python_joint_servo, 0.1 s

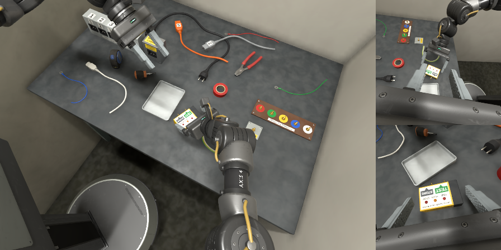R joints 73 16 -94 67 -40 19 -128, 602 15 64, -1 72 -69, 100 1 0, 110. L joints 76 42 -54 103 -70 10 -106, 566 130 306, 17 -74 -65, -98 -22 -1, 48. Torso joints 737. Base. Camera 391 -232 753, 25 31 -92, 79 -61 1
right.servo_j([1.277, 0.287, -1.636, 1.177, -0.705, 0.324, -2.238])
right.gripper.move(0.110)
left.servo_j([1.322, 0.724, -0.939, 1.800, -1.229, 0.178, -1.843])
left.gripper.move(0.048)
torso.move(0.737)
base.move(0.000, 0.000, 0.000)

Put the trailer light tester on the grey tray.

right.servo_j([1.251, 0.257, -1.651, 1.128, -0.682, 0.328, -2.259])
